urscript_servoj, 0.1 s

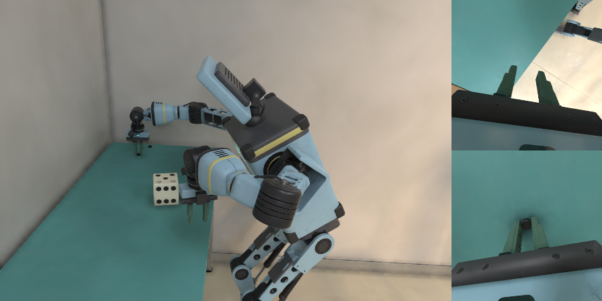R joints 114 63 -89 57 -90 86 -87, 551 -594 17, 1 1 -100, 99 -16 1, 18. L joints 152 61 -109 132 -71 88 -16, 368 256 144, -1 0 -100, -99 -11 1, 36. Torso joints 380. Base. Camera 527 1205 786, -22 -89 -39, -97 22 5
servoj([1.9907, 1.1013, -1.5463, 1.0035, -1.5679, 1.4925, -1.5118]) # right
rq_move(212) # right
servoj([2.6584, 1.0695, -1.8937, 2.3103, -1.2355, 1.5376, -0.2731]) # left
rq_move(172) # left
set_torso([0.380])
set_base([0.000, 0.000, 0.0000])

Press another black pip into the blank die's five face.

servoj([2.0212, 1.1151, -1.5379, 1.0453, -1.5762, 1.5295, -1.4834]) # right
rq_move(232) # right
servoj([2.6586, 1.0706, -1.8937, 2.3110, -1.2356, 1.5378, -0.2733]) # left
set_base([0.000, 0.000, -0.0002])
